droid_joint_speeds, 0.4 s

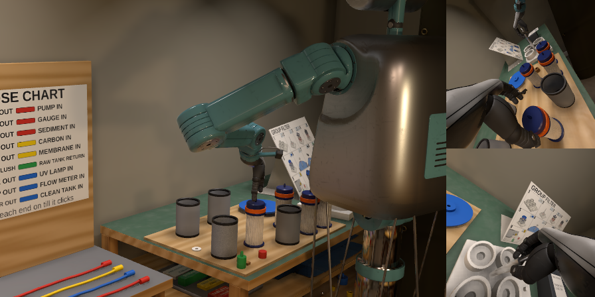R joints 21 36 -20 93 24 -67 27, 513 -345 170, -1 -1 -100, 99 -13 -1, 11, tips 15 33 123, 24 60 125, 6 59 125. L joints 45 53 -77 121 36 -49 30, 365 139 174, 0 0 -100, -71 70 0, 77, tips 15 -1 124, 24 -92 125, 6 -93 125. Torso joints 487. Base. Camera -934 1183 658, 80 -56 -21, -57 -82 3

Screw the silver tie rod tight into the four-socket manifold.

[0.45, 0.25, -0.30, -0.74, 1.84, 0.17, -2.56, 0.90, 0.000, 0.000, 0.000, 0.000, 0.000, 0.000, 0.000, 0.000, 0.000, 0.00, 0.00, 0.00, 0.00, 0.00, 0.00, 0.00, 0.20, 0.000, 0.000, 0.000, 0.000, 0.000, 0.000, 0.000, 0.000, 0.000, 0.000, 0.000, 0.000, 0.000]
